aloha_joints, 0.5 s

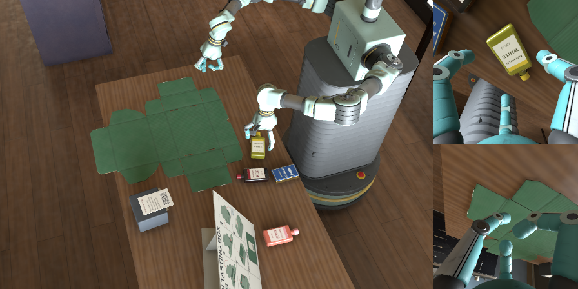R joints 99 27 -100 74 -120 89 112, 665 -177 105, 30 0 -95, 0 100 0, 9, tips 0 0 146, 16 10 108, -16 9 108. L joints 108 37 -115 90 -103 92 -2, 546 237 82, 0 0 -100, 93 -37 0, 101, tips 0 58 147, 51 -29 147, -51 -29 147. Torso joints 247. Base. Camera 1092 1307 1586, -19 -58 -80, -95 30 1
[1.892, 0.654, -2.005, 1.568, -1.794, 1.606, -0.029, 0.71, 0.000, 0.058, 0.147, 0.051, -0.029, 0.147, -0.051, -0.029, 0.147, 1.734, 0.475, -1.737, 1.299, -2.098, 1.561, 1.955, 0.07, 0.000, 0.000, 0.146, 0.016, 0.010, 0.108, -0.016, 0.009, 0.108, 0.247, 0.000, 0.000, 0.000]

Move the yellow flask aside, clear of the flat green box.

[1.862, 0.645, -2.003, 1.563, -1.804, 1.581, 0.010, 0.71, 0.000, 0.059, 0.147, 0.050, -0.030, 0.147, -0.050, -0.029, 0.147, 1.734, 0.474, -1.737, 1.298, -2.098, 1.561, 1.954, 0.06, 0.000, -0.001, 0.147, 0.016, 0.010, 0.108, -0.017, 0.009, 0.108, 0.247, 0.000, 0.000, 0.000]
